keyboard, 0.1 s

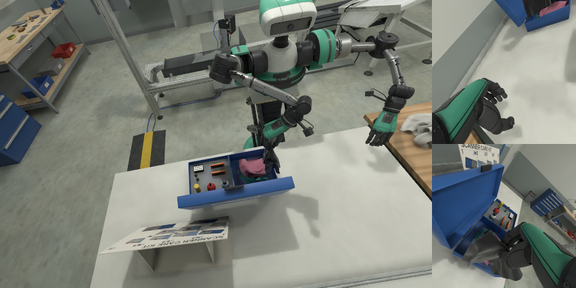R 138 701 507, 0 100 -1, -99 0 -11, 0, tips 16 43 122, 21 57 124, 4 57 124, -12 55 122, -28 56 109. L 617 816 595, 0 100 0, 54 0 84, 44, tips 15 -17 124, 21 -76 126, 4 -76 125, -13 -77 122, -27 -79 109. Base. Camera 1781, -11 78 61, 99 14 0

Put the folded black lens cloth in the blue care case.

R> a1 f5 s1 L> x1
